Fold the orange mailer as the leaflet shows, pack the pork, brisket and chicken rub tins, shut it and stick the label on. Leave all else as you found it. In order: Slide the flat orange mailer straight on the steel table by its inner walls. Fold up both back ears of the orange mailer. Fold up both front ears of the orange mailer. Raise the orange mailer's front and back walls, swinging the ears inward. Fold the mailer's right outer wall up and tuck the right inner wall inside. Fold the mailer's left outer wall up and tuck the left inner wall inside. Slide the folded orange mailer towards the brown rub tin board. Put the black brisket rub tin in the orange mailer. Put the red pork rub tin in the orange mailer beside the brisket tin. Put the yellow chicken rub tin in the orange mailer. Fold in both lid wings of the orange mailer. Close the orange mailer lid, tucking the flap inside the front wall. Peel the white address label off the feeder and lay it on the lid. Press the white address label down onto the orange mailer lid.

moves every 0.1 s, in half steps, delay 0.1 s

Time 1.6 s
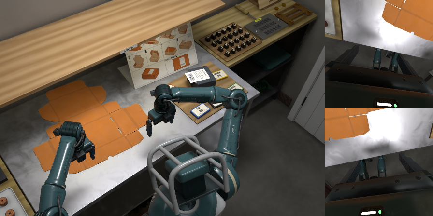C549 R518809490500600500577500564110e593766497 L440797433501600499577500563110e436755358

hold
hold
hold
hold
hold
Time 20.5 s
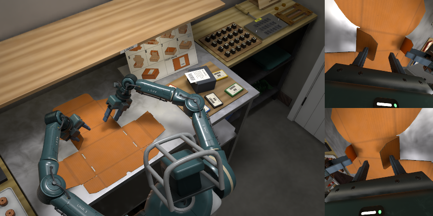C549 R463828515463588470569548555060e554787507 L432827490537588530568452555059e424783401

R573480521517500479500e540462497 L464480432483500521500e494468462
R577470485511500488500e567460503 L497470421489500512500e488464436
R579480458508500492500e579470504 L526480414492500508500e485466421
R578500444506500491500e580480502 L542498413492500508500e486474419
R574510437506500491500e574486500 L546508416494500507500e489482424
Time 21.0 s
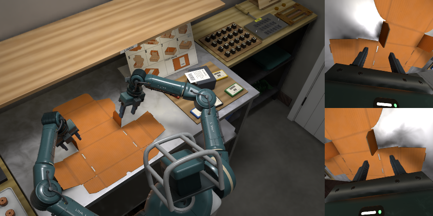C549 R483823516478596483575527560060e567778506 L427822471521596517575473560059e422774388

R572510436506500491500e566488497 L548508416494500507500e494484429
R572510434506500491500e561490493 L550510415492500506500e497488434
R572514436506498491500e557494492 L550512417492500508500e499492440
R569526440504498491500e550500495 L544526422492500508500e499498449
R564544445504500491500e540506497 L541542427492502506500e498504456
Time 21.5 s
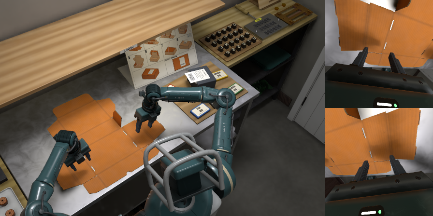C549 R503826499486599490577517562060e586775505 L440824448513598512576483562059e420770368

R545564457506500491500e520510501 L535564446492502506500
R525576469506500491500 L526576467492500506500
R512566484504500493500 L515564487493500505500
R501542494 L506542499
R498518498500500498500 L502520500
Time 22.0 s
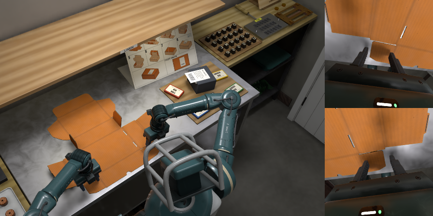C549 R513842488494600495578508563060e590778506 L448840435506600505578492563059e419773363

R498508498 L500506500
hold
L500504500500500500500
hold
R497506497 L502504502
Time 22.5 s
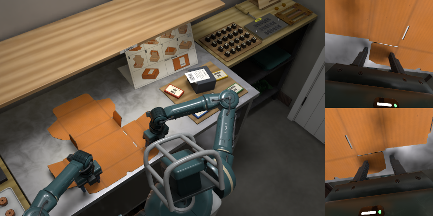C549 R513844488495600497578506563060e589778506 L448843435505600505578493562059e419773365

R485506486 L509502506
R474502478 L516502512
R476500480 L512500511
R486496491 L506496508
R488484491496500507500 L508484508503500495500
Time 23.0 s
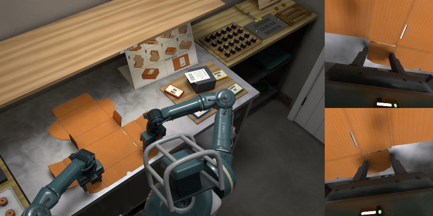C549 R511844486497600497578504563062e585777506 L449843436504600503578495563061e419772367

R488470491494500509500 L510468510506500493500e504490491
R483454486491500512500 L517454514510500490500e505490487
R476446480488500516500 L522446519513502487500e503494486
R469448475486500517500 L531450525514502483500e503496495
R471462475486500515500 L529462525514500485500
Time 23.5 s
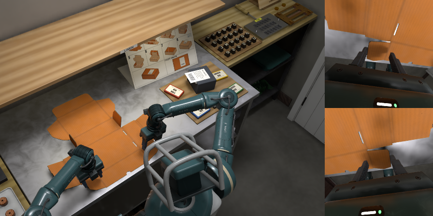C549 R509835484491599493578511562062e587775505 L451834438508599507578489562061e420770364

R502496500489498514500e531516501 L498494500511500486500
R533530528492498510500 L465530474508500490500
R529552525492500508500 L466552476508500492500
R508556508492502508500 L490556492506500491500
R489538493494500507500 L510538508504500493500
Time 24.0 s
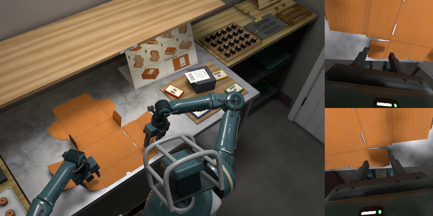C549 R511836486482597485576523561060e595780506 L449835436518597515576477561059e418777357

R477508483497500505500 L522508519505500495500e500494516
R474478478494500509500 L526476520508500494500e504486509
R471456475489500514500 L530456523511500486500e504492501
R467454472486500517500 L533454528514500483500
R465454474485500519500 L532454530517500481500
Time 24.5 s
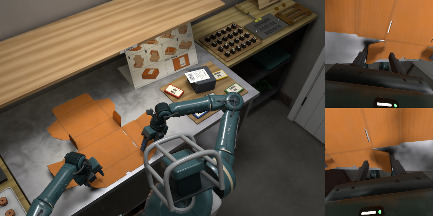C549 R506836482474594479574533559060e594782507 L454835440526595520574467559060e417777358

R467464474483500521500e502502500 L533464528517500479500
R467476474481500522495e507512504 L533476526520500476495
R469490475480500524500e507520506 L533492526520500476500
R467504472483500523490 L533504526517500477495
R469518475485500519500 L531518525515500481500
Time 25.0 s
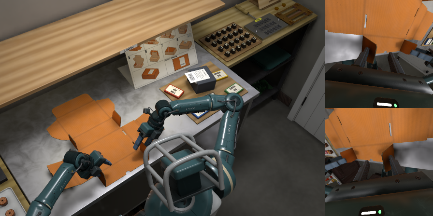C549 R497828475457583465565556552055e595784507 L463827447544583535565444552055e416781357

R472530477488500516500 L526528522511500486500
R477540483 L523538517508500492500
R484542488498500502500 L518542512
R492534492 L510534508
R497518497500500498505 L503516503498500502504
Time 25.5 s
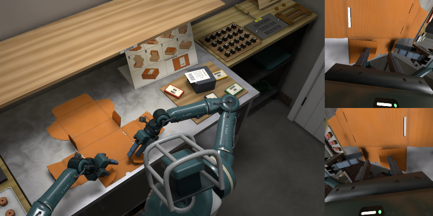C549 R490836469448574458558567546050e592790510 L470835453552574542558433546050e413786361

R504490501508500490500 L497488497490500510500e510470510
R512462509515500479508e483450486 L490462492481500518510e519446515
R528450523520500474500e490442481 L474450480480500526500
R542456534523500472500 L458456466479500528500
R555474545523500472500 L442474456477500530500
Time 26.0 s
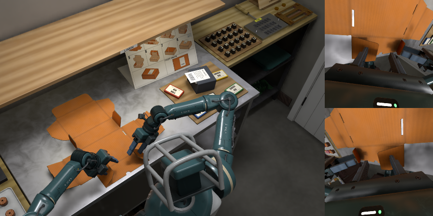C549 R493830471458584466566554553059e589782508 L467829451542584534566446553060e417778363

R559488546523500472475 L440488456478500526500
R540490530525502479500 L459476493491500512500
R517488506529502490500e492460482 L481460537504500499460e507484522
R510490492530502493500 L492476570508500492460e505488548
R511496486528504494500 L496498591510500490460e502500566
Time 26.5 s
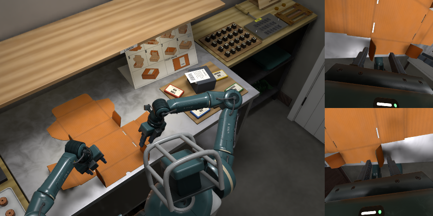C549 R504825479476596488575526561039e590773504 L456821447528593524573463558059e419772363

R509500488528504494500 L499514596512500490460e501510570
R507500489526502494500 L507520596512498490460e503514570
R504500493515502495500 L526532584512498490500e503520566
L542546575512500490500e503524560
L550552569512500490500e505526559
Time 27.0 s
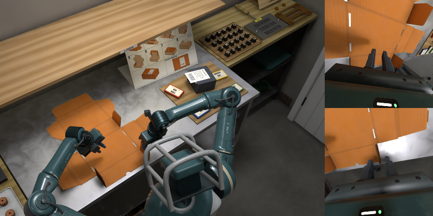C549 R506825476482598512578507563034e586764498 L458825472537587533568451554014e420775382

L549552562512500490500e506528555
L541546546512498490500e502528537
L531536527512498490500e496526520
R500500500 L518520512e496516507
L505506503e498508502
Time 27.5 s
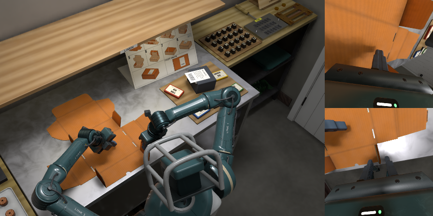C549 R506825476482598512578507563034e585764498 L469838486544580542563440549000e421782394

Le498500498
hold
hold
hold
hold
R496512499500500500497 L498504500
